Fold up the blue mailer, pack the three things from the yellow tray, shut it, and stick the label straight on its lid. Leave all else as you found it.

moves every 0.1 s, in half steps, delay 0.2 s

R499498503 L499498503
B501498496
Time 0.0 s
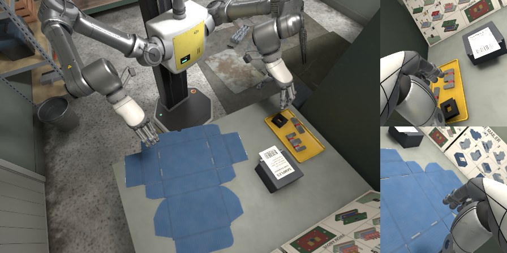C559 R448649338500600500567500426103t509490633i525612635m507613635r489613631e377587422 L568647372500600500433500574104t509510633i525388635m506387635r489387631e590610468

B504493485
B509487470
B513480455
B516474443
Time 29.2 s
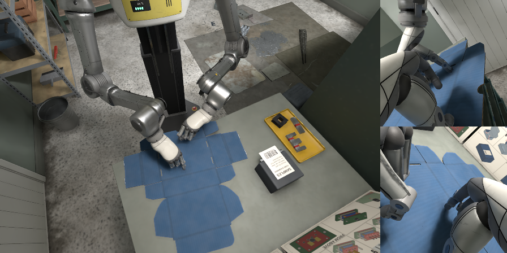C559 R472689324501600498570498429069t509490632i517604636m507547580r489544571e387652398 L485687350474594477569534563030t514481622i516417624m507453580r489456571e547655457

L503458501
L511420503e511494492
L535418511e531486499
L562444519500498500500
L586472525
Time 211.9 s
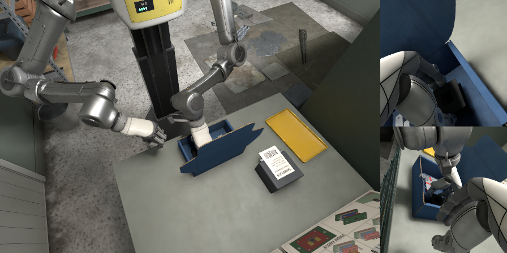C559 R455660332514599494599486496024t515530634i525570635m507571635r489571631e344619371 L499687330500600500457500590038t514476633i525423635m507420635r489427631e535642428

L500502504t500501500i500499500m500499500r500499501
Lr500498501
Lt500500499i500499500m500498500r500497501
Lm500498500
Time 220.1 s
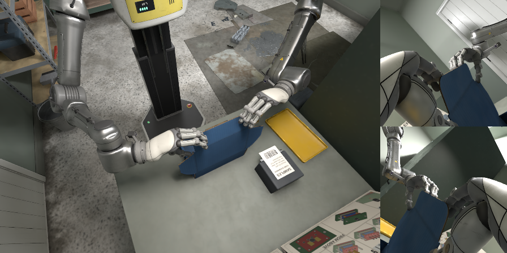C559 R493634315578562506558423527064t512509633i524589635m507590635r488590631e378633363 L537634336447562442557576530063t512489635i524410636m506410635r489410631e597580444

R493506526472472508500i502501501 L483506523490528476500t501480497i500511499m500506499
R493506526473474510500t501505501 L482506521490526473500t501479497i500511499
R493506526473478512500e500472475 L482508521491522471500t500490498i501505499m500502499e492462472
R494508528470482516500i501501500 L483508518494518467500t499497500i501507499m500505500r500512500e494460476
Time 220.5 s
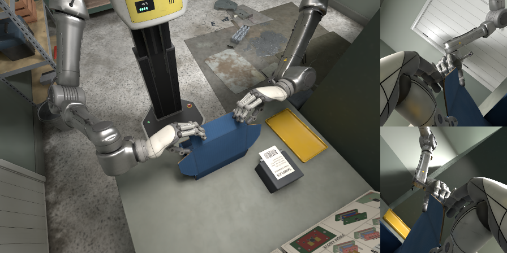C559 R492636320573568508555435553060t512513634i525589636m507590635r488590631e379629359 L534636341449568448576565511043t514475633i523417635m506416634r489410631e597574440

R496510527469484519500 L480510518496516466500t499501501i501505500m500503501r500513500e493460479
R495512525469486519500 L480512518497516465500t499502501i501504500
R496510522471486518500t500501499i501501500 L482514517496514463500t499503500i501502500
R499510519470492520500 L484514513496510463500t499503500i501501500
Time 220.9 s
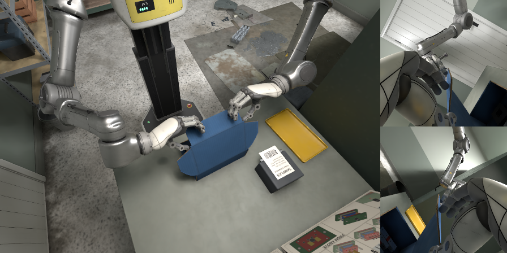C559 R490639325564576501555453568059t513514634i525590636m507590635r488590631e377624355 L531638344460577450588548502041t514476634i524419635m506419635r489422631e596565437

R501510515468496521500t500499499 L486514508496504463500t498508500i501493500m500492500r500492500
R504510512467500520500 L486512503496500463500t498508500r500487500
R505510509468504517500t500498500i499500499 L488514499495498464500t500501500i501502500m500501500r500496500
R506514506467508515500 L490514498493494465500t499505500i500498500m500498500r500494500
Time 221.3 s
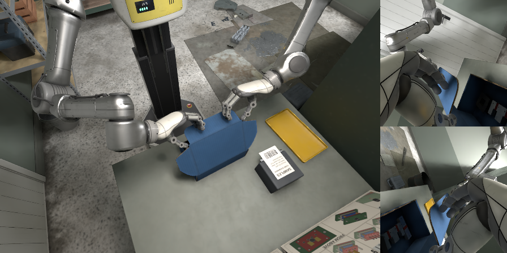C559 R490641327553583485558477578060t513514633i526591636m507590635r488590631e376620353 L530642346479583449597524498052t513482634i525413635m506413635r489415632e595558435

R505514504468510512500t500498501i499499500 L491514500492490468500r500498500
R503506505481508508500 L494506501493492479500t499506500i500495500m500495500r500496500
R499500503496502500500i500499500 L499500503497498495500i500496500
R490492490519498490500 L513490502502502521500i501497500
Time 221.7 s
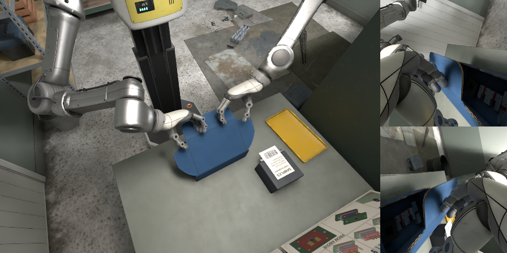C559 R491644327544583466563497577062t512512634i525590635m507590635r488590631e376620353 L529644345499583444600503503059t513486634i524412635m506411635r489411632e594554433

R482484478539496479500 L528484501508504545500i501497500
R478478471551496473500 L538478500510504558500i501499500
R477478469552496470500 L541480501510504561500
R471482466552502470500 L547482502507498560500i500501500e505556513
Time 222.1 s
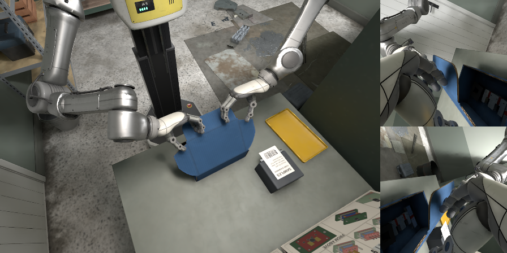C559 R488641323557582490559468574061t512512634i525589635m507590635r488590631e374620353 L533641345473582449595532501063t512488634i525408635m506410635r489410632e596560437

R464486462549510469500 L552486504506490558500i500502500e504558516
R461488462549516469500 L556488507506484558500i500502501e503562519
R460492463548516470500i500498500m500498500r500498500 L556490507505484556500t500498500i500502500m500502500r500502500
R465496464534510475500t501504500i500495500m500495500r500495500 L550494505500488543500t501495500i500505500m500505500r500505500
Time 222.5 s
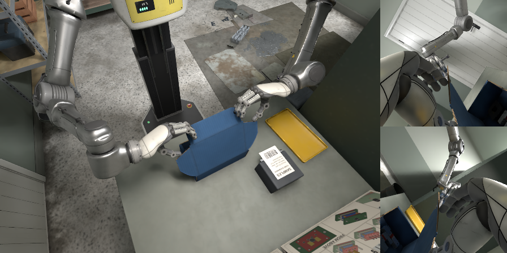C559 R483638317572569510553436555061t512512634i525589635m507590635r488590631e374625357 L542638346448569450577564508062t512488634i525410635m506410635r489410632e598571441

R472500469517504482500i500495500 L542498503495494525500
R487506484488494495500t501504500i500495500m500495500r500495500 L522506499486504496500t501495500i500505500m500505500r500505500
R497512495461488507500t501504500i500496500m500496500r500496500 L505510497480514467500t501496500i500505500m500504500r500504500
R502514499446484513500t501504500 L498512496476518451500t500501500i499500500m501500500
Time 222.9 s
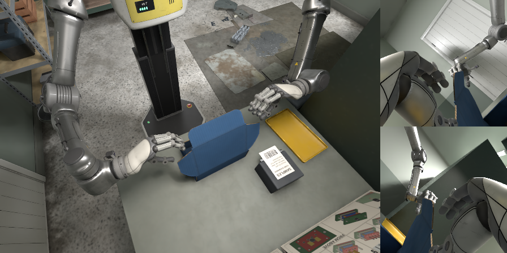C559 R477638311580557516546423545053t513515634i525584635m507585635r489585631e377628359 L550638346438558447564576509052t513483634i525415635m506415635r489415632e597578443

R502516499444482514500t500501500i500500501m500499500r500498500 L499514498475518448500t500494500i500504500m500502500
R502516499444482514500t500508499i500496500m500497500 L502516499475518448500t500500501i500501500e496464480
R502518499443482512500t500501500i500499500m500499500 L504518498475518450500t500497500i500502500m500501500
R500520496443482512500t500501500 L504520498475518450500t500501500m500501500
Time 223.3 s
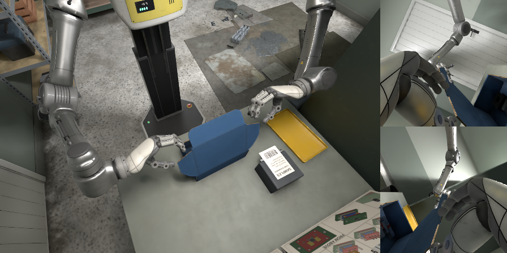C559 R478642309574567501544451575046t513519634i525582636m507582635r489582631e377623355 L551642345454567442586549488045t514479634i525419635m506418635r489418632e597572440

R499520494446482513500i500502500m500501500 L504520498477518449500
R499518494452484512500 L504516498480516454500
R500516496458488511500 L503514496482512462500
R498510496470492507500 L502512499487510471500
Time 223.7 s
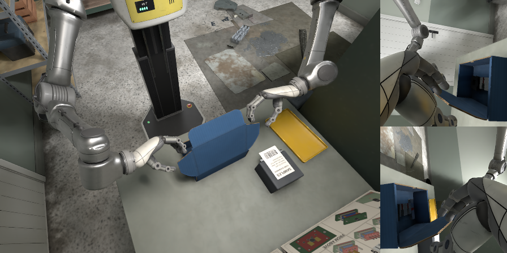C559 R478646307569570483535487593044t514520634i525581635m507581635r489582631e377621353 L553646343471570435595513471045t514480634i525419635m506419635r489418632e597566439

R497506499480494504500 L503506501491506480500
L503506501
hold
R500500500500500500500
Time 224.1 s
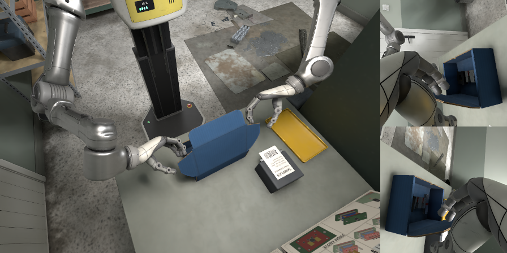C559 R478648306568569475531504595045t514520634i525582635m507581635r489582631e376620353 L554648343478569431594496466045t514480634i525419635m506419635r488418631e597563439

hold
L498498501500500500500
hold
R498496505
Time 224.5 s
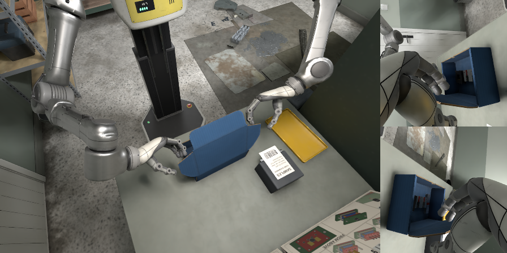C559 R478648306568569475531504595045t514520634i525582635m507581635r489582631e376620353 L554649342478569431594496466045t514480634i525419635m506419635r489418631e597564438

R498496505
hold
hold
R498492508521506493500t500498500i500501500m500502500r500501500 L506494528504490503500t500499500i500502500m500502500r500502500
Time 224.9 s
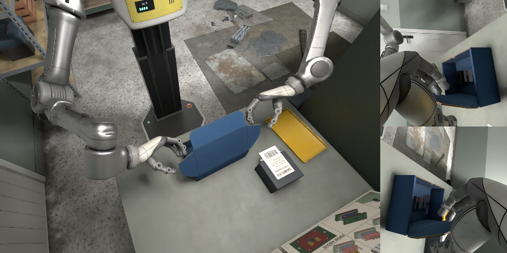C559 R478648306568569475531504595045t514520634i525582635m507581635r489582631e376620353 L554648343478569431594496466045t514480634i525419635m506419635r489418632e597564438

R498484513543514484500t499495500i500505500m500505500r500505500 L512492552508478507500t501496500i500505500m500505500r500505500
R495480516554518478500t499492500i500508500m500508500r500508500 L502494560513464511500m500505500r500505500
R497480515554516478500t498490500i500510500m500510500r500510500e505520513 L484498551516454514500t501496500i500505500m500505500r500505500
R494484510554516478500e508520514 L472500545519448515500t501496500r500504500
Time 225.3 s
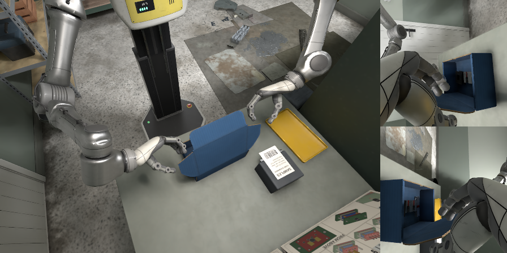C559 R478646308572568486538478590054t513516634i525586635m507586635r489586631e376623355 L555648350485572432598502480038t514477634i525423635m506423635r489422631e600562448

R494486506556518477500r500504500e508524519 L470502541519448515500m500502500
R491486505556518477500 L471502538519448515500i500501500r500501500
R491488505554518478500 L471504540519448515500t501490498i500507499m500504499
R490490503553516476500 L470502537517448516500t500499500i500501500m500501500
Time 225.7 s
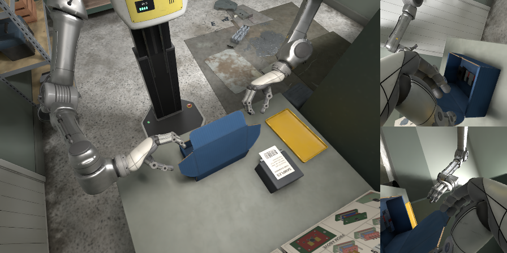C559 R477642311581558502541440568068t512509634i525593635m507593635r489593631e376628359 L550649359501581441598512518032t515474634i525426635m506426635r489426631e603564460

R488492504553516476500 L467504531517448516500t500495499i500503499m500502499
R488496502554518478500 L461506521513450520500t499504501i500497500m500498500
R487498500554518478500 L452510512508450523500
R487500500554518478500 L444514501501452527500i500497501m500498501
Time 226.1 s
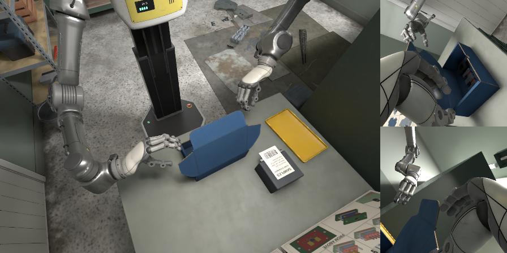C559 R475640311591540512535411530068t512509634i525593635m507593635r488594631e376635367 L543650366510589455579520558026t515470634i525428635m506427635r489426631e603577470

R487502500554518478500e499534546 L434516490496452531500
R485504501554518478500e507542555 L430520483493452533500
R485506501549516481500e519544560 L428520479492452532500
R496502500522506486500e528526528 L427520478492452532500
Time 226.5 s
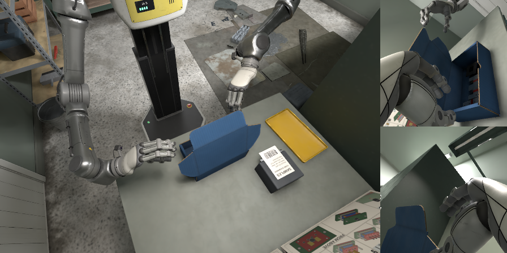C559 R472640311597521512522403489068t512509634i525593635m507593635r488594631e376643377 L530654364505590457548535580030t515472634i525426636m506426635r489426631e595606474

R510496497492496493500 L424520477492452532500
R520494494472488499500 L423524475495452532500
R522494495466486500500 L425522474494452531500
R525492500469486501500 L423522475494452531500e347608489
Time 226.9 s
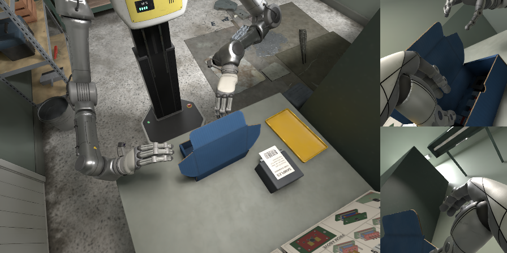C559 R474639310598517513518402492068t512509634i525593635m507593635r489594631e382645378 L517658360500589455514544588030t515472634i525426636m506426635r489426631e573636474

R532492508474490502500 L423524475493454529500t500499500i500502500m500502500r500502500e344588488
R544494519485494501500 L423536471495468521500t500497500m500501500r500503500e369562479
R559496530 L428548463496484509500t501487497i500508498m500504499e401538471
R566500535 L453552464t500498500i500502500m500502500
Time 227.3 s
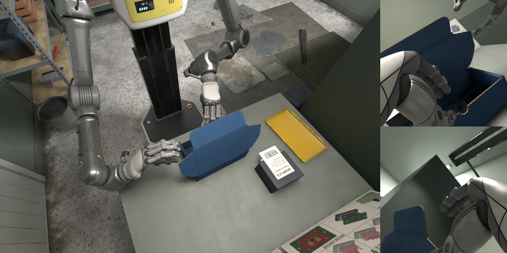C559 R480639311597520517518402511068t512509634i525593635m507593635r489594631e388642372 L502664354496587452478546586028t515471634i525428636m506427635r489427631e543655473

R564498531 L480548467498500501500t500494499i500504499m500503499
R541498521498500501500 L498546474t499505502i500498501m500500501
L498542479t499503501i500500501m500501500r500502500
L497526486t500500501i500503501m500504501r500505500
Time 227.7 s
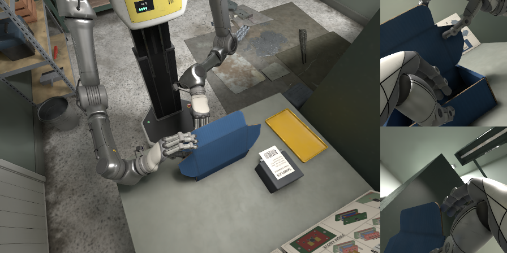C559 R492639317596520518518402512068t512509634i525593635m507593635r489594631e394645374 L496674346496587451475547585018t516465633i525432635m506430635r489429631e534657469

L497508495t501496500i500505500m500505500r500505500
Lt501495500i500507500m500505500r500505500
Lt501495500i500506500m500506500r500505500
L502498504t501496500i500506500m500505500r500505500
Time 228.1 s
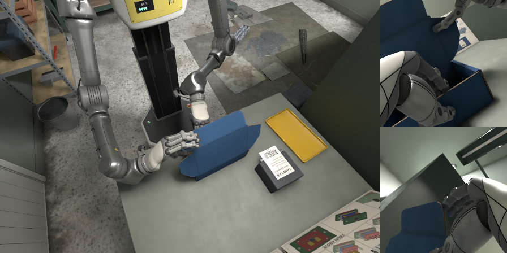C559 R492639317596520517518402512068t512509634i525593635m507593635r489594631e394645374 L495678344496587451475547585012t516464634i525437636m506435636r489435632e533658468

Lt501496500i500503499m500506499r500506500
Lt501496500i500502499m500506499r500506500
Lt501496500i500501499m500505500r500506500
Lt500499499i500503499m500499500r500505500
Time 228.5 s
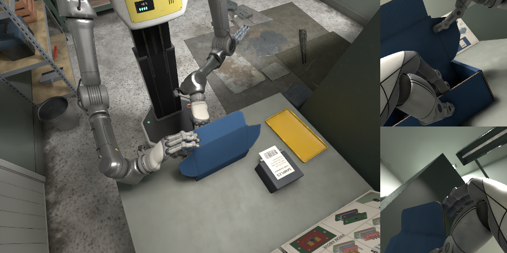C559 R492639317596520517518402512068t512509634i525593635m507593635r489594631e394645374 L496678344496587451475547585004t517460634i525439636m506442635r489441632e533658468

Lt501488496i498510497m500501499
Lt502476490i497516494m500505496
Lt504469485i496520491m500508496
Lt503470485
Lt503471486i497521491m499508496r500501500
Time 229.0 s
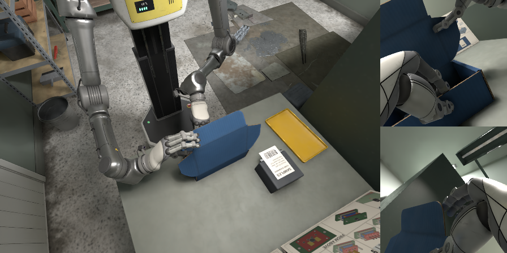C559 R492639317596520517518402512068t512509634i525593635m507593635r489594631e394645374 L496678344496587451475547585000t518456633i524440636m507443634r489446632e533658468

Lt503472486
Lt502472487
Lt502472486
Lt502472486r500504498
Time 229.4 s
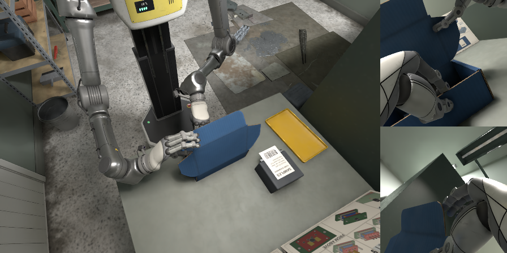C559 R492639317596520517518402512068t512509634i525593635m507593635r489594631e394645374 L496678344496587451475547585000t518456633i527440636m506444634r489446632e533658468

Lt502471486i495519491
Lt502471486
R502498504 L501496502t503471486
R504498503 L501494502t503470485r500506497
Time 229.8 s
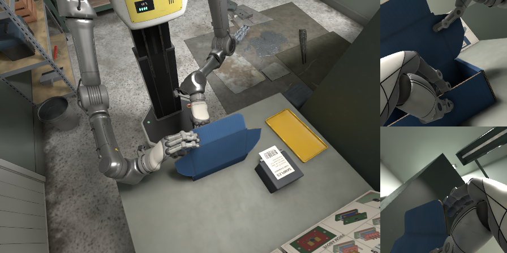C559 R492639317596520517518402512068t512509634i525593635m507593635r489594631e394645374 L496678344496587451475546585000t517457633i531442635m506444634r489445632e533658468

Lt503470485
Lt503470485r500508496
Lt503470486
Lt503470485i491517491
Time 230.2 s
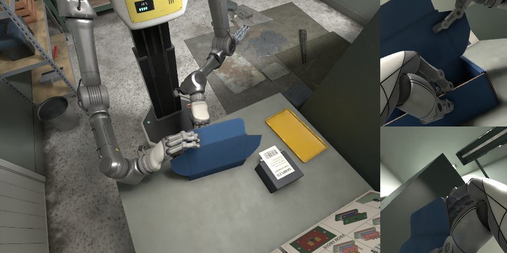C559 R492639317596520517518402512068t512509634i525593635m507593635r489594631e394645374 L496678344496587451475546585000t517457633i531443635m506443634r488444633e533658468

R498498505495504503500 Lt503470485i491518491
R496496509482510509500 Lt503470485
R493494513474512514500e461500507 Lt503471486
R494494514470514516500e457496505 Lt503471487i502517493r501508496
R497496515470510516500e467494502 Lt503471486
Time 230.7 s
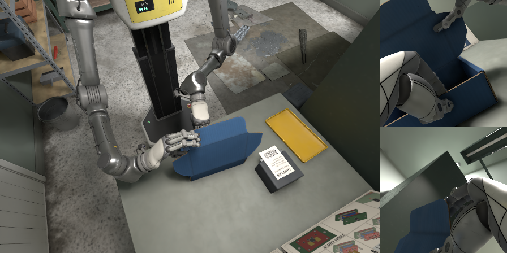C559 R492639317596529508526406523068t512509634i525593635m507593635r489594631e390645375 L496678344496587451476547585000t518456633i518443635m506444634r488446632e533658468

R501500515470502516500e478490493 Lt502471486
R505502513468498517500 Lt502472487i502518492
R507504512469498519500 Lt502472487
R508502514469498519500 Lt501472486
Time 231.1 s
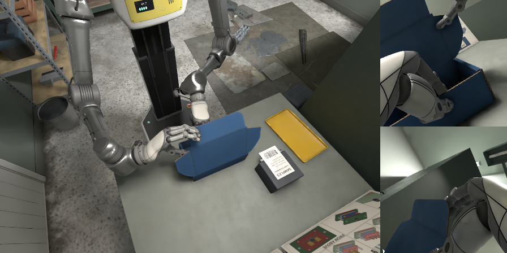C559 R492640319592539499536415539068t512509634i525593635m507593635r489594631e384643375 L496678344496587451476547585000t518456633i522442635m506443634r489446632e533657468

R508502514468498521500 Lt502471486
R509502513469500523500 Lt502471486i492518491
R508504511472500524500t500500499 Lt502471486
R510506510473502526500t500499499i502499500 Lt502471486i492519490
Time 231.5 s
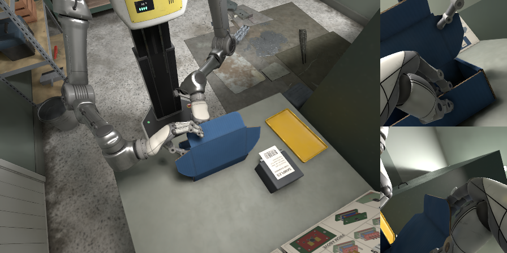C559 R493641321586551490547432556068t512509634i524594635m507593635r489594631e380640372 L496678344496587451475547585000t517457633i529442636m506444634r489447631e533658468

R512508510474504527500 Lt502472486
R514508509475506529500i502498501 Lt502472486
R513508507475508529500i502497501 Lt502472486i493520490
R512508505476512527500t500497500i502496501 Lt502472486
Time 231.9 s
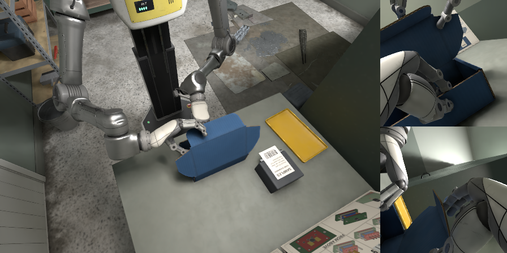C559 R494643322575563479559452564068t512510633i524595635m507593635r489594631e376636367 L496678344496587451475547585000t518456633i528441635m506444634r489447631e533658468

R512508505478512523500 Lt502472487
R510506506482510517500i502497500 Lt501473487i498520491
R509506504486508512500t499497501 Lt501473487
Re503498496 Lt501473487
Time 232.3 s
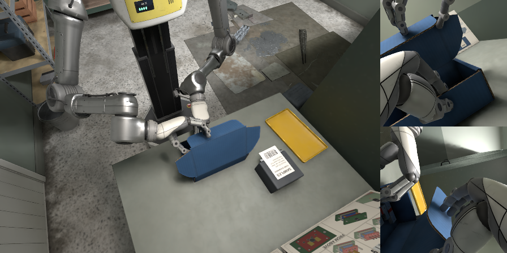C559 R495645322562570465570471565067t512509633i525593636m507593635r489594631e375634365 L496678344496587451476547585000t518455633i523441635m506443634r489446632e533657467

R504502503496502505500 Lt501473487
Lt501473487i493521490
Rt500502500i500498500m500499500 Lt501473487
Rt500509500i499495500m500497500 Lt501473487
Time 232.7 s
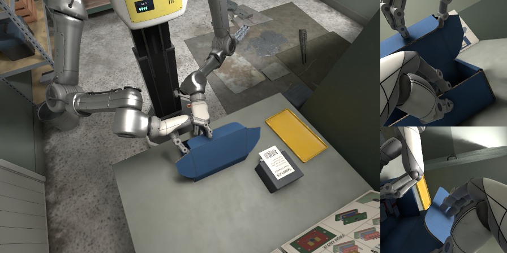C559 R496645322559570461572475564069t511508634i526592635m507593635r489594631e375633365 L496678344496587451475547585000t518456633i528441636m506444634r489446631e533658467

R497500499508492494500t501516499i499491500m500495500 L499496503500496500500t501473487
R491498496522480482500t500499499i499501500m500501500 L499496503499490498500t501473487
R483492489533472473500i500502500e511492487 L496496502499484498500t501472487
R482488487536472470500i500503500e528502492 L496496502499484498500t501472487r500507496
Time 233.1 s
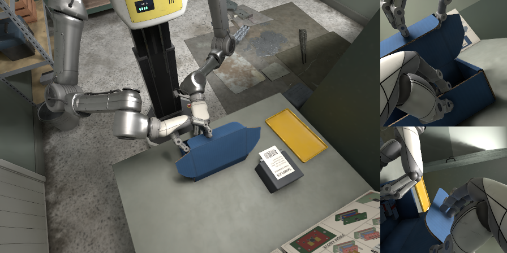C559 R495645322566569469566467567056t513518634i525591636m507590635r489594631e374632364 L496678344498587451472546584000t517456633i527442635m506444634r489446632e530658467

R489490492523482479500 L498496501498490501500t501472487r500508496
Rt500498500 Lt501472487i494519491
Rt500498500i501498500 Lt501472487
R500496504502500499500i501497500 L502498504500500500500t501472487i495518491r501509495
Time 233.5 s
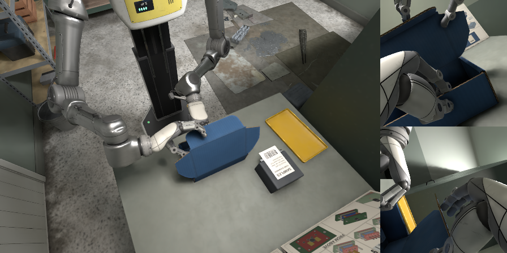C559 R493643321578562489551447568068t512510634i524596635m507593635r489594631e377632363 L495678344501587451466546582000t517457633i526443635m506443634r488445632e525659467

R489494497518498488500 L500498504500498500500t501472487i499517492
R477490487542494473500i500496500 L500496509499494498500t501472487i497518491
R469488480554492465500 L498496510499492498500t501471486i492519490r500507496
R466488479554496465500i500499500 L497496506t501472487i495518491
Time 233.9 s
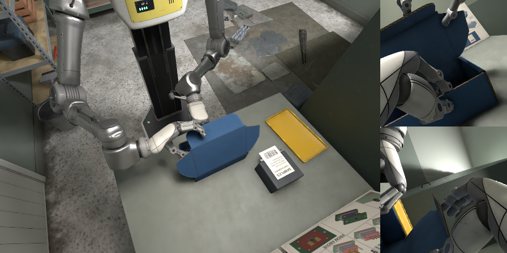C559 R490642320585553502542430557068t512508634i525592635m507593635r489594631e379634365 L496678345502587451464546581000t517457633i525443635m506443634r489445632e525659468

R448492478544498472500i500501500 L493496508497496499500t501472487
R426496476534500479500t500502500i500499500m500499500r500499500 L491496514497496499500t501472487
R425498479514500488500t501505500i500495500m500495500r500496500 L490496515t501472487
R442498485494500497500t501509501i500491500m500492500r500492500e479486491 L490496512500498500500t500472487
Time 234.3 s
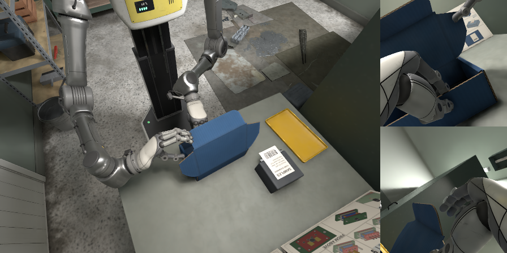C559 R478640315593534516527410534067t512509634i525592635m507593635r489593631e382638368 L494678346504587451462547580000t517457633i524442635m506444634r489445631e522660469

R471500493472496508500t501506500i500495500m500490500r500490500e482476478 L496496509500498500500t500472487
R493504499456494515500t501504500i500495500m500495500r500495500e488474473 Lt500472487
R506506503446492517500t501503500i500496500m500496500r500496500 Lt500472487
R508506507442492519500t501503500 L500496504t500472487
